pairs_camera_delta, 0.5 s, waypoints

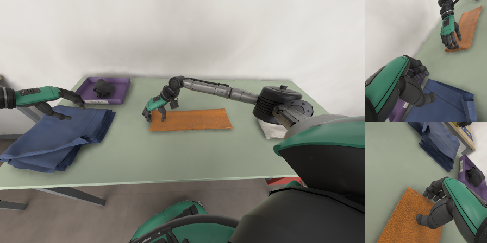R -130 -11 606, -5 65 75, -100 3 -9, 47, tips 15 17 124, 21 78 125, 4 80 125, -12 80 121, -27 82 109. L -407 -37 457, 16 46 88, -65 72 -26, 42, tips 15 -18 124, 21 -75 125, 4 -76 125, -13 -75 122, -28 -78 109. Base. Head -26 43. Camera 1292, 5 -65 -76

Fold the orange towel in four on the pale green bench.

R: position x=+0 y=+11 z=+13 grip=+3 thumb thumb_x=+0 thumb_y=-2 thumb_z=+0 index index_x=+0 index_y=+0 index_z=+0 middle middle_x=+0 middle_y=-1 middle_z=+0 ring ring_x=+0 ring_y=-1 ring_z=+0 little little_x=+0 little_y=+0 little_z=+0 | L: position x=+0 y=+0 z=+0 thumb thumb_x=+0 thumb_y=+0 thumb_z=+0 index index_x=+0 index_y=+0 index_z=+1 middle middle_x=+0 middle_y=+0 middle_z=+0 ring ring_x=+0 ring_y=+1 ring_z=+0
